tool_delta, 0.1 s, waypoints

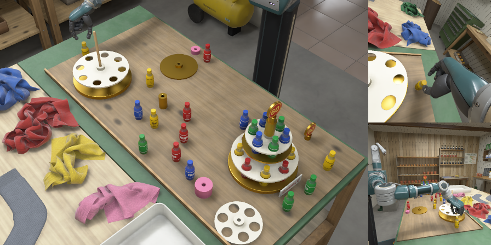R -409 1073 1451, 2 98 -17, -99 0 -13, 18, tips 15 24 124, 15 70 126, 6 43 74, -10 40 66, -22 39 59. Base. Camera 1193, 0 74 67, 100 0 0

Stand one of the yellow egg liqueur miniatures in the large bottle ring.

R501500503500500500499t500500500i500500500m500500499r501500499l500500500 B500500500
